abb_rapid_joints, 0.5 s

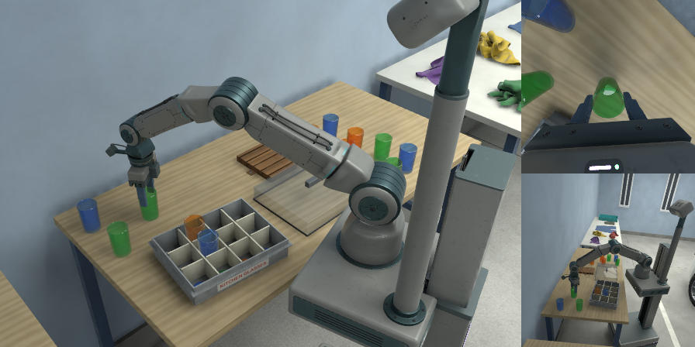R joints -11 59 -10 65 10 56 -22, 713 63 78, 0 0 -100, 37 -93 0, 55. Torso joints 599. Base. Camera -216 977 1076, 41 -69 -59, -86 -51 -1
MoveAbsJ [-10.8,58.9,-10.1,65.4,10.2,56.4,-21.7], vmax, fine, tool0;
g_MoveTo 55.1;
Set_torso [599.0];
Set_base [0.0,0.0,0.0];

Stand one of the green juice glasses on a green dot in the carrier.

MoveAbsJ [-11.0,55.7,-10.3,65.2,9.7,59.8,-21.4], vmax, fine, tool0;
g_MoveTo 47.2;
